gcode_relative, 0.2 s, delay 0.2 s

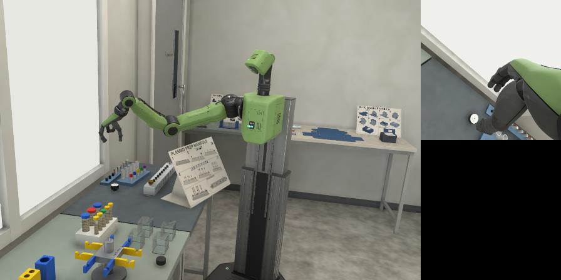R 536 -577 316, -16 6 -99, 36 -92 -12, 65, tips 15 7 124, 24 87 126, 7 87 125, -10 40 66. Base. Camera 1869 677 803, -85 -46 -25, -48 87 6

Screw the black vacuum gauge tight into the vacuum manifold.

G91 G1 X-11.4 Y-8.2 Z-30.5 A0.0 B0.0 C-7.4 S64.3
